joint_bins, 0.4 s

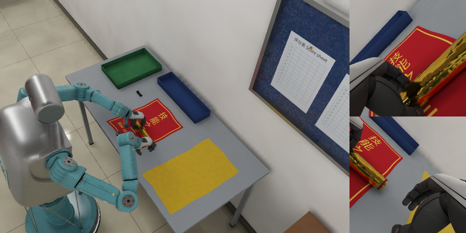R joints 65 50 -47 128 44 -95 58, 512 -214 882, 0 0 -100, 100 1 0, 40, tips 15 20 124, 21 74 125, 4 75 125. L joints 77 12 -74 90 29 -87 70, 591 7 801, -1 0 -100, -100 0 1, 33, tips 16 -21 124, 21 -69 125, 4 -69 125. Torso joints 192. Base. Camera 59 -1062 2324, 38 51 -77, 84 -55 5

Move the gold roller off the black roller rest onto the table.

128 128 128 128 128 128 128 107 128 128 128 128 128 128 128 128 128 128 128 128 128 128 128 128 109 128 134 129 128 122 129 128 122 129 128 128 128 128
